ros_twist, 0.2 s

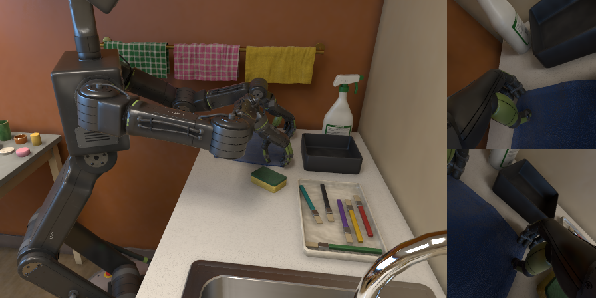R 567 -126 927, 0 0 -100, 94 -33 0, 31, tips 15 24 124, 21 70 125, 4 70 125, -12 71 122, -27 72 109. L 673 41 926, 1 2 -100, -100 7 -1, 31, tips 15 -23 124, 21 -70 125, 4 -69 125, -12 -71 122, -28 -72 109. Base. Camera 111 -1032 1483, 25 85 -46, 96 -28 0

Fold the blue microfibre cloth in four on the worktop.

right_twist: {linear: {x: 0.000, y: 0.000, z: 0.000}, angular: {x: 0.00, y: 0.00, z: 0.00}}
right_gripper: {position: 0.030}
right_thumb: {thumb_x: 0.002, thumb_y: 0.012, thumb_z: -0.002}
right_index: {index_x: 0.001, index_y: -0.010, index_z: -0.002}
right_middle: {middle_x: 0.000, middle_y: -0.007, middle_z: -0.002}
right_ring: {ring_x: 0.000, ring_y: -0.015, ring_z: 0.000}
right_little: {little_x: -0.001, little_y: -0.019, little_z: 0.000}
left_twist: {linear: {x: 0.000, y: 0.000, z: 0.000}, angular: {x: 0.00, y: 0.00, z: 0.00}}
left_gripper: {position: 0.027}
left_thumb: {thumb_x: 0.002, thumb_y: -0.028, thumb_z: -0.005}
left_index: {index_x: 0.000, index_y: 0.005, index_z: 0.003}
left_middle: {middle_x: 0.000, middle_y: 0.015, middle_z: -0.001}
left_ring: {ring_x: 0.000, ring_y: 0.022, ring_z: 0.000}
left_little: {little_x: 0.000, little_y: 0.019, little_z: 0.000}
cmd_vel: {linear: {x: 0.000, y: 0.000}, angular: {z: 0.00}}
